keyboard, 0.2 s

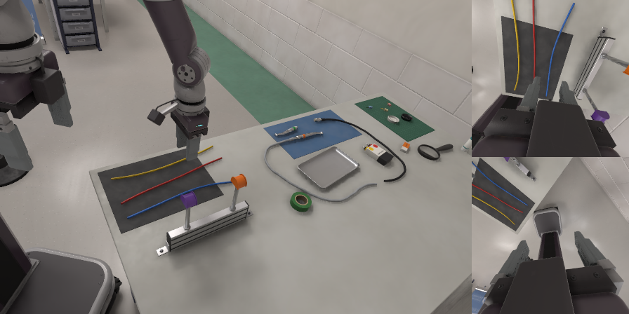R -245 324 348, 0 100 0, -13 0 -99, 94. L -47 507 564, 0 100 0, 56 0 -83, 41. Camera 1535, 10 67 73, 99 -15 0

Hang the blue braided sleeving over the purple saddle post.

R> f1 L> d2 f27
